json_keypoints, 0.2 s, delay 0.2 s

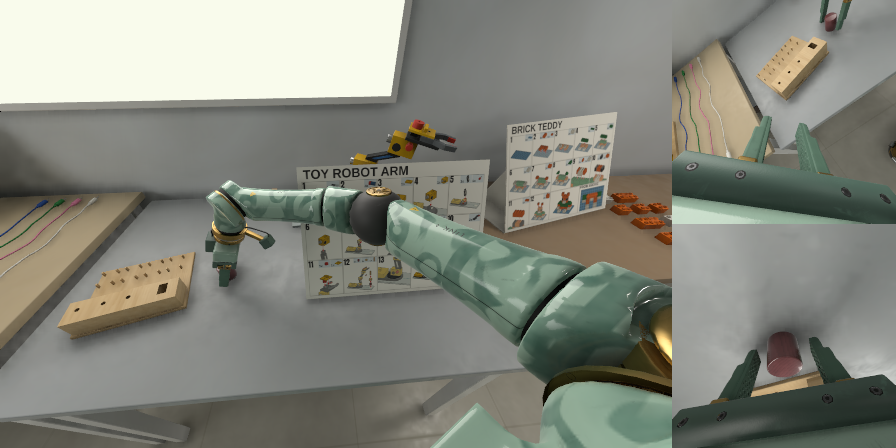R 655 31 22, 9 33 -94, -95 31 1, 64. L 514 422 215, 58 -41 -71, -82 -35 -46, 33. Base. Head -29 42. Camera 220 -41 487, 65 -37 -67, -49 -87 0
{"right": {"points": [644.0, -8.0, 134.9, 695.3, 18.3, 21.5, 615.3, 44.2, 22.6]}, "left": {"points": [444.6, 471.0, 300.4, 492.3, 412.8, 203.2, 535.2, 431.1, 227.6]}, "base": [0.0, 0.0, 0.000], "head": [-0.513, 0.731]}

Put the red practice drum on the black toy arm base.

{"right": {"points": [643.7, -7.6, 135.3, 676.8, 24.4, 22.4, 634.9, 38.0, 22.5]}, "left": {"points": [444.6, 470.8, 300.5, 492.4, 412.7, 203.4, 535.2, 430.9, 227.8]}, "base": [-0.1, 0.0, 0.000], "head": [-0.512, 0.732]}
